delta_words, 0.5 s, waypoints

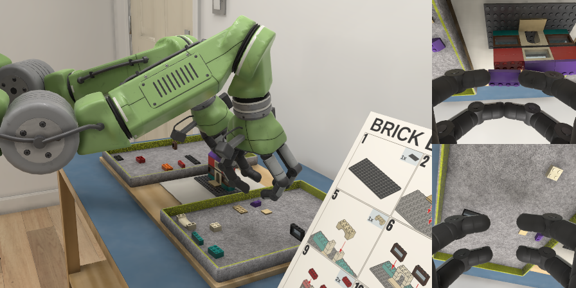R 82 324 752, 15 97 20, -79 0 62, 23, tips 18 -20 130, 18 20 130, -18 20 130, -18 -20 130. L 43 331 950, 44 85 30, -46 -8 89, 25, tips 19 20 131, 18 -21 131, -18 -5 130, -18 6 130. Base. Camera 425, 0 31 95, 100 -1 0

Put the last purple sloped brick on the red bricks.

R right 0t500500501i500500500m500500500r500501500 L left 2 down 9 away 4 close 15t500493496i500510495m500509495r500492495 B500500500
